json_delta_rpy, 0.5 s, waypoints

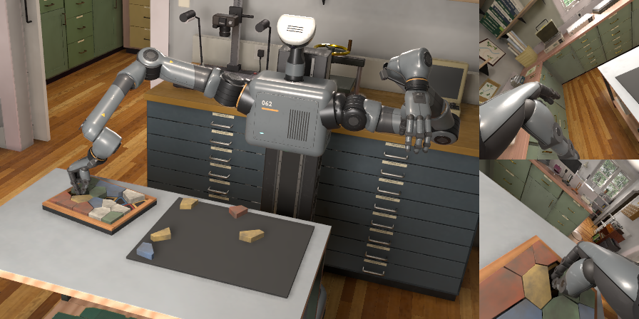R 461 -600 43, 0 0 -100, -6 -100 0, 0, tips 16 39 123, 24 50 125, 6 44 69, -13 41 61. L 371 401 384, 0 0 -100, -96 -29 0, 96, tips 17 13 122, 29 -106 123, 6 -107 125, -18 -107 121. Base. Camera 1947 373 990, -87 -25 -42, -30 95 6

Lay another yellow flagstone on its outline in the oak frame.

{"right": {"position": {"x": -0.1, "y": -0.3, "z": 24.9}, "rotation": {"roll": 0.0, "pitch": 0.0, "yaw": 0.2}, "thumb": {"thumb_x": 1.0, "thumb_y": 2.7, "thumb_z": -0.8}, "index": {"index_x": 0.0, "index_y": -2.2, "index_z": -0.8}, "middle": {"middle_x": 0.0, "middle_y": 0.0, "middle_z": 0.2}, "ring": {"ring_x": 0.1, "ring_y": 0.1, "ring_z": 0.0}}, "left": {"position": {"x": -0.1, "y": 0.2, "z": 0.0}, "rotation": {"roll": 0.1, "pitch": 0.1, "yaw": -0.4}}, "base": {"forward": 0.0, "left": 0.0, "turn_left": -0.1}}
